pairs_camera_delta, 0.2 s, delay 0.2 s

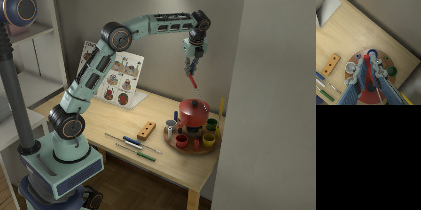R 149 -156 1469, -6 63 77, 92 -27 29, 11. Base. Camera 997, 1 -83 -56

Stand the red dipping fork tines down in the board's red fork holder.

position x=-6 y=+33 z=-73 rotation rx=+13.0 ry=+5.1 rz=+10.2 grip=-11 | base forward=+0 left=+0 turn_left=+0.0
